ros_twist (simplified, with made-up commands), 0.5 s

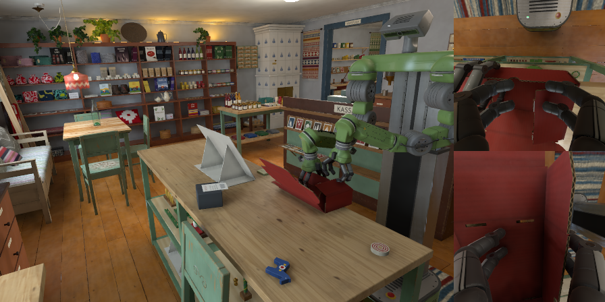R 471 -131 24, -14 2 -99, -99 3 14, 74, tips 18 -47 146, 18 43 146, -18 43 145, -18 -47 146. L 452 -18 96, 4 -14 -99, 3 99 -14, 45, tips 18 30 131, 18 -30 131, -18 -31 131, -18 29 130. Base. Camera 1427 818 607, -44 -85 -29, -88 47 -5

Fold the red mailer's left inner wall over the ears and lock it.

right_twist: {linear: {x: 0.029, y: -0.038, z: 0.144}, angular: {x: 0.32, y: -0.27, z: -0.81}}
right_gripper: {position: 0.116}
right_thumb: {thumb_x: 0.000, thumb_y: -0.036, thumb_z: 0.001}
right_index: {index_x: 0.000, index_y: 0.041, index_z: 0.001}
right_middle: {middle_x: 0.000, middle_y: 0.043, middle_z: 0.004}
right_ring: {ring_x: 0.000, ring_y: -0.039, ring_z: 0.000}
left_twist: {linear: {x: -0.002, y: -0.002, z: 0.001}, angular: {x: 0.00, y: 0.00, z: 0.00}}
left_gripper: {position: 0.045}
left_thumb: {thumb_x: 0.000, thumb_y: 0.000, thumb_z: 0.000}
left_index: {index_x: 0.000, index_y: 0.000, index_z: 0.000}
left_middle: {middle_x: 0.000, middle_y: 0.000, middle_z: 0.000}
left_ring: {ring_x: 0.000, ring_y: 0.002, ring_z: 0.003}
cmd_vel: {linear: {x: 0.000, y: 0.000}, angular: {z: -0.002}}
